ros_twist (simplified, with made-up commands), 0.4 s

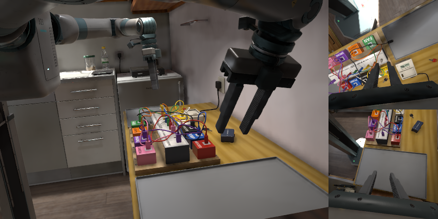R 561 -374 211, -18 39 -90, 98 4 -18, 46. L 484 252 199, 7 -9 -99, 30 95 -6, 27. Base. Camera 334 -862 400, 16 95 -26, 98 -18 -6

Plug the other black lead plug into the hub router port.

right_twist: {linear: {x: 0.000, y: 0.001, z: 0.000}, angular: {x: 0.00, y: 0.00, z: 0.00}}
right_gripper: {position: 0.046}
left_twist: {linear: {x: -0.064, y: 0.082, z: -0.016}, angular: {x: 0.42, y: -0.01, z: -0.96}}
left_gripper: {position: 0.027}
cmd_vel: {linear: {x: 0.000, y: 0.000}, angular: {z: 0.000}}
